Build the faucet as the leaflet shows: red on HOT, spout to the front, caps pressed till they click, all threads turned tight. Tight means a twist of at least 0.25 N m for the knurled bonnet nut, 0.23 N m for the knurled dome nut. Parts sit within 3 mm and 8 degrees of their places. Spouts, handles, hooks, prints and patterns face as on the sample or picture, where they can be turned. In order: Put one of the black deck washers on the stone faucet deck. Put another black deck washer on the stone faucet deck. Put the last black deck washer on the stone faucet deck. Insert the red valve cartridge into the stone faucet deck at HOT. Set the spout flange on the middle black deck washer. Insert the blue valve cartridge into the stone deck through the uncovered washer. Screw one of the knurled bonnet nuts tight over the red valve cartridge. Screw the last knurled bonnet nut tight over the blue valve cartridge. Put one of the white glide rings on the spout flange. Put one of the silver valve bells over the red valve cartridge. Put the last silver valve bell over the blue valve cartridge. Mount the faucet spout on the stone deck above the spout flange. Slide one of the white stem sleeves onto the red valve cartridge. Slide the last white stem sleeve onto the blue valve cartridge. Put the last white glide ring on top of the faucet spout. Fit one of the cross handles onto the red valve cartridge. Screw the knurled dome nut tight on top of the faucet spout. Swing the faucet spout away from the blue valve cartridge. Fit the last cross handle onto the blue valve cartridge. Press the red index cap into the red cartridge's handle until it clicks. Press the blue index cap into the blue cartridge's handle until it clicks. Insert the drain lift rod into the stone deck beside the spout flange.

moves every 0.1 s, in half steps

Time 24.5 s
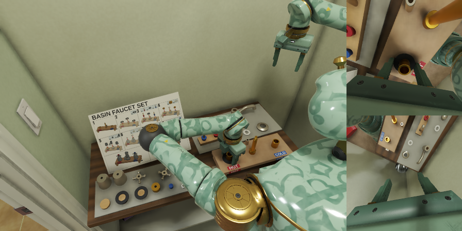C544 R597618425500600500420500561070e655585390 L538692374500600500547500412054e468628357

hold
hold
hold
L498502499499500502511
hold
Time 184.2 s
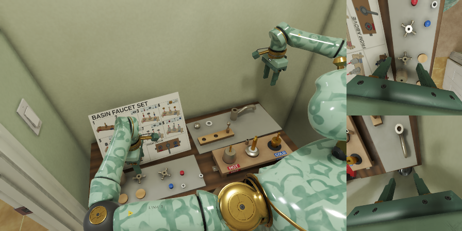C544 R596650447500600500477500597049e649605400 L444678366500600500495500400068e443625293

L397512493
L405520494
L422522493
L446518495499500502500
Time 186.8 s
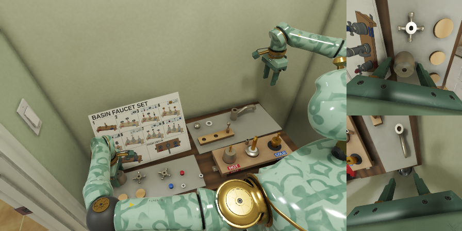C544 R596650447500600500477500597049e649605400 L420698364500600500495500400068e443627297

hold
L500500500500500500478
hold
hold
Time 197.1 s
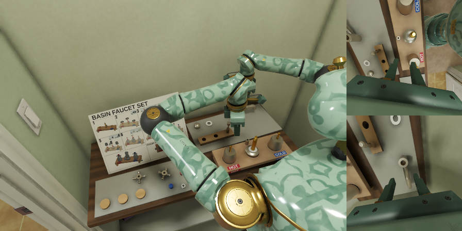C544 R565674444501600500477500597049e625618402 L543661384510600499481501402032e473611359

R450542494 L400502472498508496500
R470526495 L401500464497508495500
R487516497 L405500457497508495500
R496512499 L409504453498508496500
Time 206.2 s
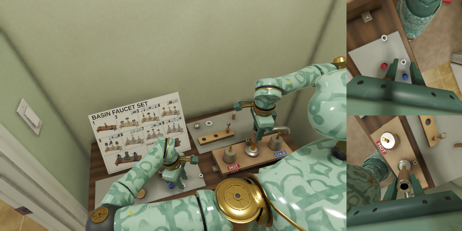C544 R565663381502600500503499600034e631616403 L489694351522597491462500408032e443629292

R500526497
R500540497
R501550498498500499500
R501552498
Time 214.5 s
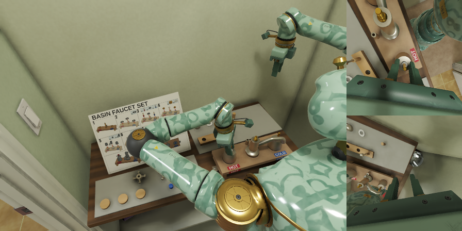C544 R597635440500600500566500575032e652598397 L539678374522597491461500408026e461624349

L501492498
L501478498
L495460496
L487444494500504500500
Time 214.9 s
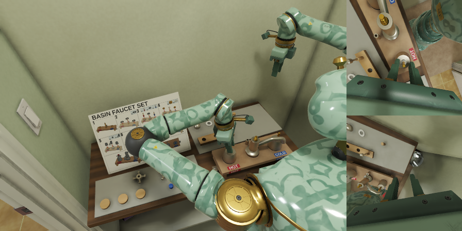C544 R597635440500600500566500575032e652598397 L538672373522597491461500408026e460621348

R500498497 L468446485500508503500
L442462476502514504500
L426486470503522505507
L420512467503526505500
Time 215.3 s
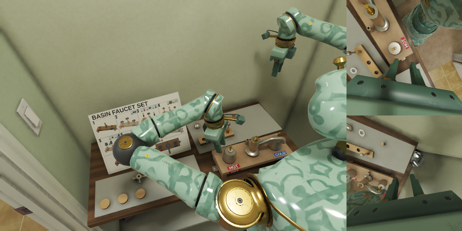C544 R597635440500600500566500575032e652598397 L525666368518598490450501413033e454616338

L426540470503526508500
L436566473503526508500
L447580478503526508500e477522456
Re500508503 L453584481505524507500
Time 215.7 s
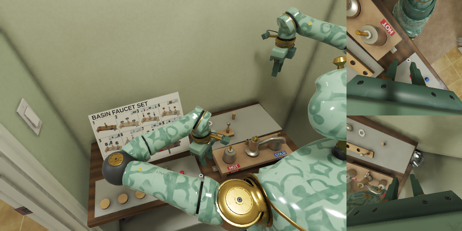C544 R597634440500600500566500575032e652598397 L512680363512599490434500425033e448621326

L462572483503520505500
L475550489502514504500
L485530495503508503500
L494516498
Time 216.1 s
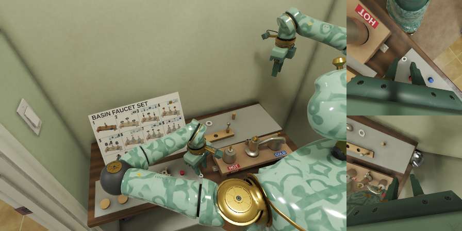C544 R597635440500600500566500575032e652599397 L507691361509599491428500431033e446625322

L500512497
L500516500
L500516500
L501510498
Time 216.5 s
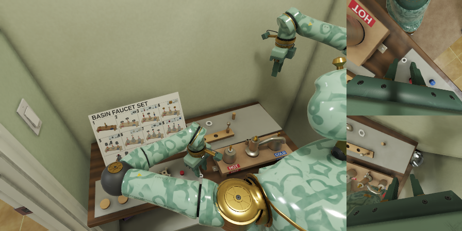C544 R597635440500600500566500575032e652599397 L507694361509599491428500431033e446627322

L501504498
L500502500
L500502500
hold
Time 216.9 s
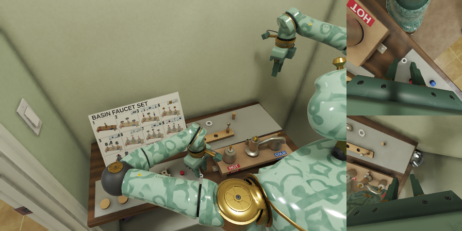C544 R597635440500600500566500575032e652599397 L507695361509599491428500431033e446627322

hold
hold
L500508497
L500516497
L500524500
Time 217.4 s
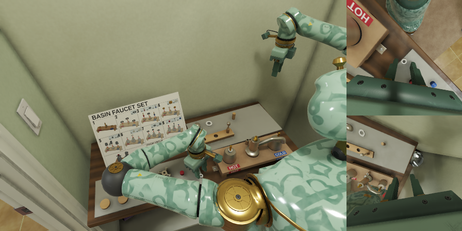C544 R597635440500600500566500575032e652599397 L507696361509599491428500431033e446628322

L500530500
L501524498
L500514497
L500506500
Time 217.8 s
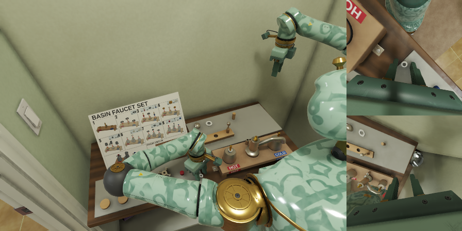C544 R597635440500600500566500575032e652599397 L508701361509599491428500431033e447630323

L500502500
hold
L501498498500502500477
hold
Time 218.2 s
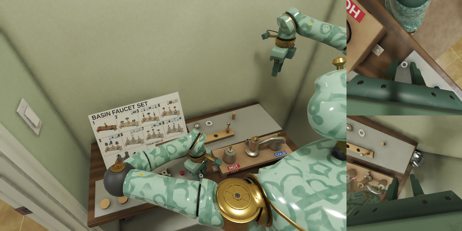C544 R597635440500600500566500575032e652599397 L507702361509599491427500431027e447630323

hold
L500500500
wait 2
L498492499
L498484499
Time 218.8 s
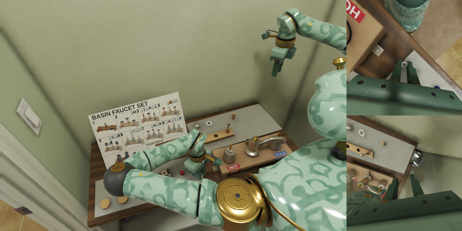C544 R597635440500600500566500575032e652599397 L507701361509599491427500432015e447630323

L501482498
L503480500
L509476502500502500500
L520470504500506500500
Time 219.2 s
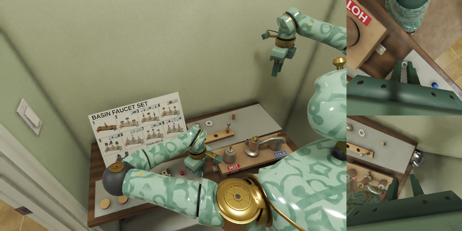C544 R597635440500600500566500575032e652599397 L508697361509599491427500432015e447628323

L536454510500512500500
L552434516500518500500e527462558
L561422518500520500500
L564418518500520500500
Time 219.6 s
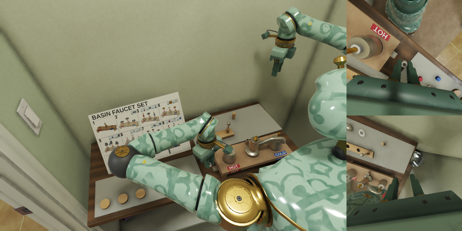C544 R597634440500600500566500575032e652598397 L518684364507599491419500441015e451621334

L564418518498522499500
L562418520498522499500
L562418520500522500500
L565420520500522500500
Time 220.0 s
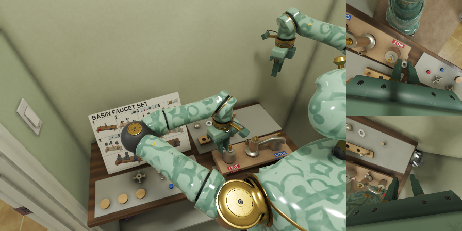C544 R597635440501600500566500575032e652598397 L530668368505599489412500453015e462611347

L572432520500520497500
L578448523500520497500
L587470528500522500500
L596488530500522500500
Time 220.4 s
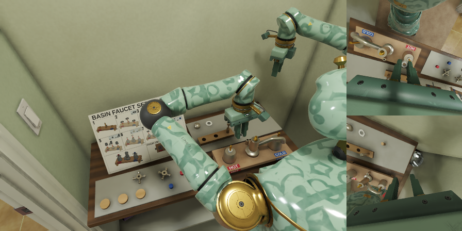C544 R597635440501600500566500575032e652598397 L545655373504599488405500468015e477602359

L600498531501522498500
L600502531501520498500
L597508531501520498500
L596514530501522498500
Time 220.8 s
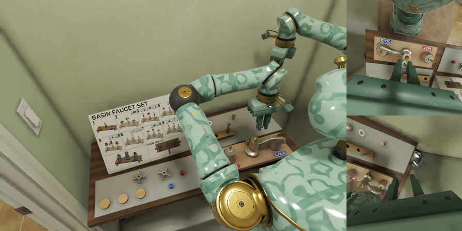C544 R597635440501600500566500575032e652598397 L569655381501599487401499485015e499601369

L591522529503520497500
L583528527503518497500
L561524521503514500500
L538518514503510500500
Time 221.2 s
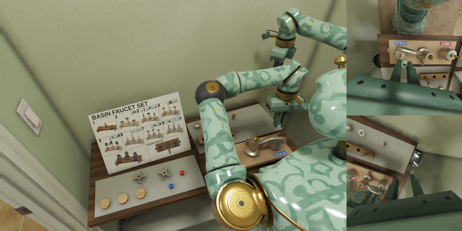C544 R598635440500600500566500575032e652598397 L587660387500599487400499499015e517603374

L518512507
L504510501
L500512500
L500516500
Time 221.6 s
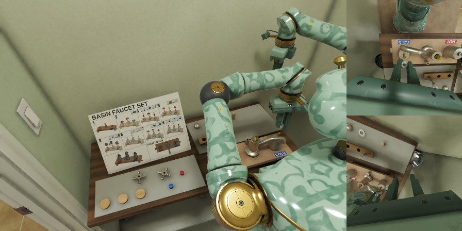C544 R597635440500600500566500575032e652598397 L589662388500599488400500501015e520604374

L500514500
L498508499
hold
L498500499
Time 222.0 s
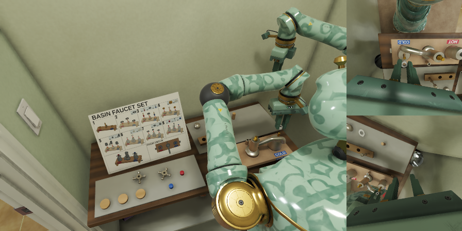C544 R597635440500600500566500575032e652598397 L589664388500599488400500501015e519605375

hold
hold
L501500498
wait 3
L499506492
L500514484
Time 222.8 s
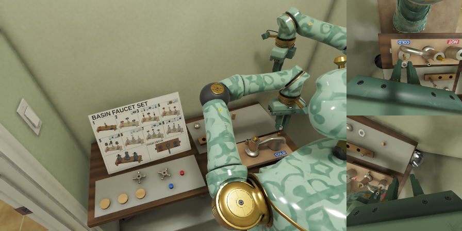C544 R597635440500600500566500575032e652598397 L589665388500599488400500501015e519606375

L501516487
L501514493
L500512497
L500512500
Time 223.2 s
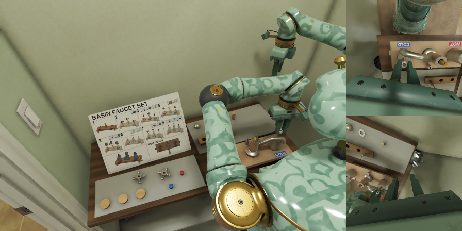C544 R597635440500600500566500575032e652598397 L589669385500599488400500501015e519608375

L500510500
L500508500
hold
hold
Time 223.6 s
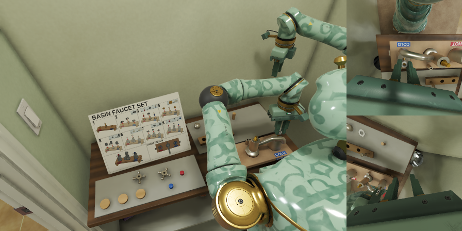C544 R597635440500600500566500575032e652598397 L589670386500599488400500501015e519609375

hold
L500510497
L500522497
L500530500
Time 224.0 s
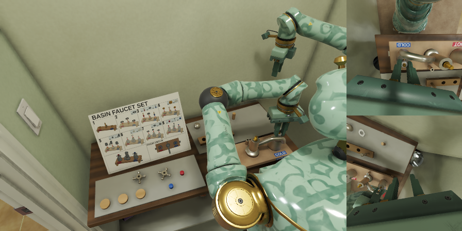C544 R597635440500600500566500575032e652598397 L589674386500599488400500501015e519610376

L500532500
L500526500
L500516500
hold
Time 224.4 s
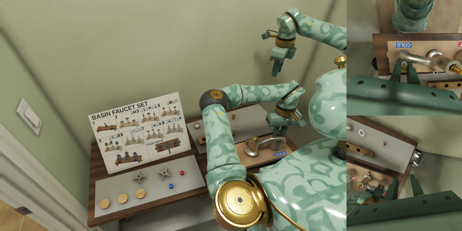C544 R597635440500600500566500575032e652598397 L589678386500599488400500501015e519614376

hold
hold
L501502498500500500511
hold
hold
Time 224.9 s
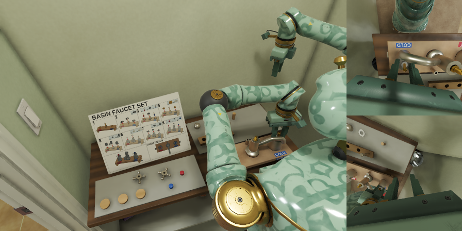C544 R597635440500600500566500575032e652598397 L589679386500599488400500501026e519614376

hold
L498490499
L498478499
L496460502
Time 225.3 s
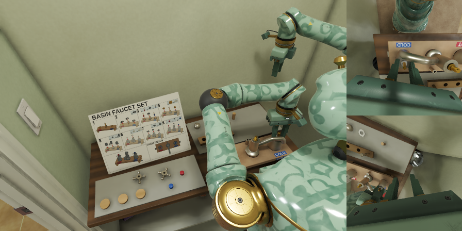C544 R597635440500600500566500575032e652598397 L589676386500599488400500501026e519613376

L489438506500498500500
L474432520500494500500
L454440534503490500500
L437454548503486500500
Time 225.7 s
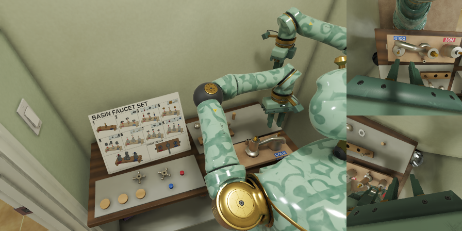C544 R598635440500600500566500575032e652598397 L582662392501599489400500496026e514604374

L425468559503484500500
L421484564504484501523
L420492565504484501500
L417498565504482501500e461506493
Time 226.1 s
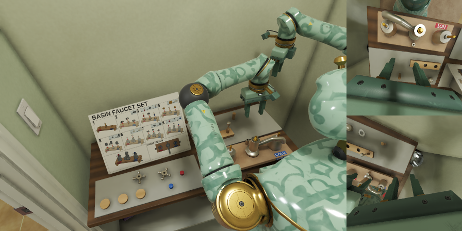C544 R597635440500600500566500575032e652598397 L564659405502600492401501483049e503602371

L418504564504482501500e463510494
L422516562503484503500e468514494
L429532557505484504500
L434550551506484502500
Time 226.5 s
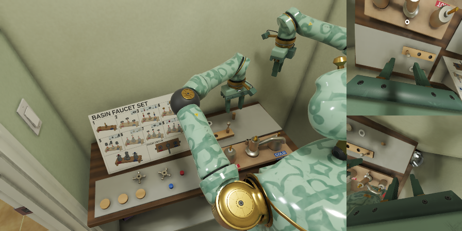C544 R597635440500600500566500575032e652598397 L548664418502600495404500471049e496605370

L440566548506484502500
L441572547504482501500
L442574545504482501500
L444572544506484502500
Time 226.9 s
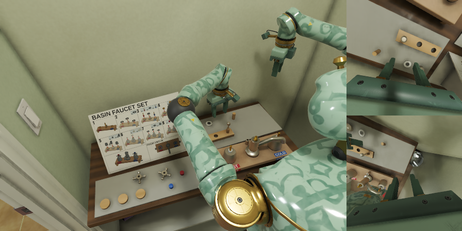C544 R597635440500600500566500575032e652598397 L535680429501600497409500459049e493614371

L446570543505486504500
L456558536503488503500
L471540525504490501500
L484524512
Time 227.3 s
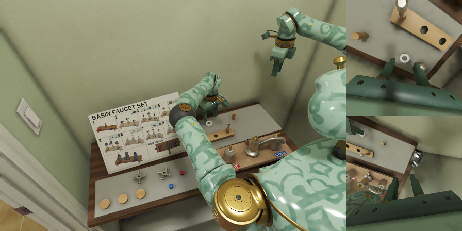C544 R597635440500600500566500575032e652598397 L526691436500600500413500451049e493623372

L493514505
L500512500
L501514498
L501516498500500500500
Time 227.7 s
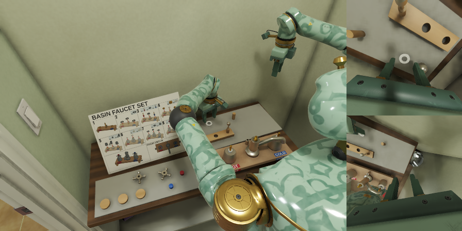C544 R597635440500600500566500575032e652598397 L526694436500600500413500451049e493625372

L500510500
L501504498
L501502498
hold
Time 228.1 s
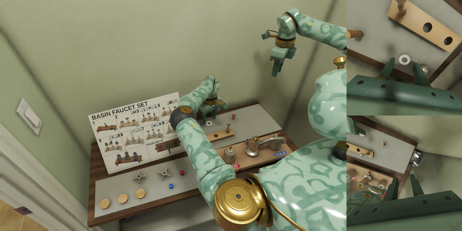C544 R597635440500600500566500575032e652598397 L526696436500600500413500451049e494626373

L500500500
L501500498
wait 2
L498498499
hold
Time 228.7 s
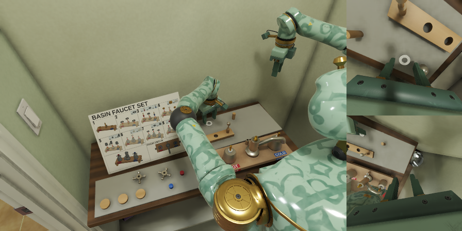C544 R597635440500600500566500575032e652598397 L526696436500600500413500451049e494626373

hold
L500506500
L498514499
L498524499
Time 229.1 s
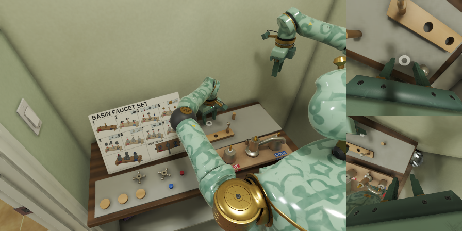C544 R597635440500600500566500575032e652598397 L526698436500600500413500451049e494627373

L498530499
L498524499
L500514500
L501506498
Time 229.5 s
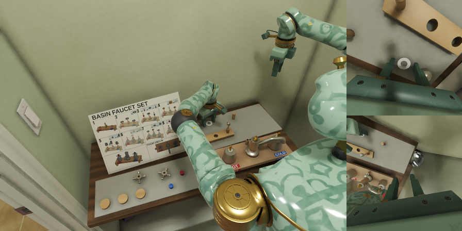C544 R597635440500600500566500575032e652598397 L525703436500600500413500451049e494630373

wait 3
L501500498
L501498498
L501498498500500500478
hold
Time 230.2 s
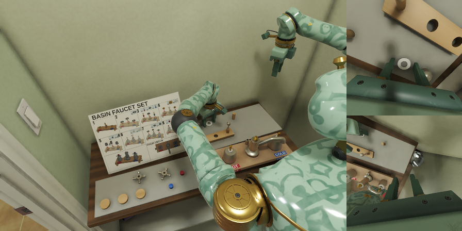C544 R597635440500600500566500575032e652598397 L526703436500600500413500451044e494630373

hold
hold
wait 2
L500488497
L501474498
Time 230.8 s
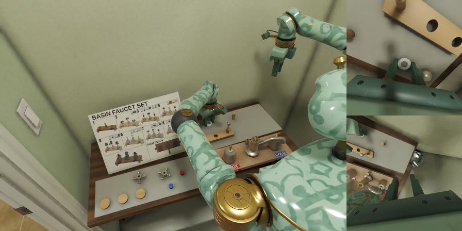C544 R597635440500600500566500575032e652598397 L526703436500600500413500451033e494629373

L500448500
L501424498
L509412487
L516412472
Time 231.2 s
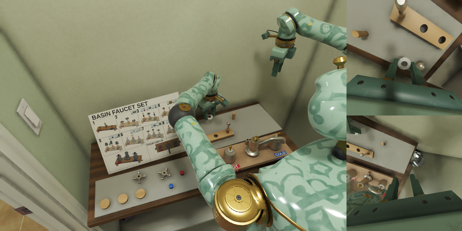C544 R597635440500600500566500575032e652598397 L526688435500600500413500451033e492621372

L533428449
L548446430
L555456418
L559458414e479478484
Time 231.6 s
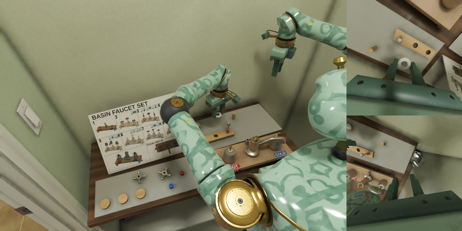C544 R597635440500600500566500575032e652598397 L535675422500600501413500451033e487611368

L560460412
L559460411
L560458412
L560460412
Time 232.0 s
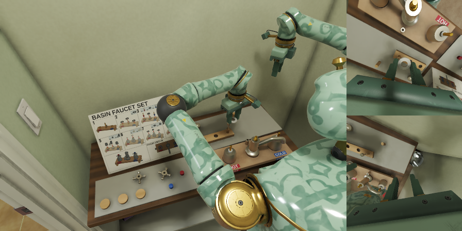C544 R597635440500600500566500575032e652599398 L548666403500600501413500451033e486606366

L559464414
L554466420
L542472439
L530482460
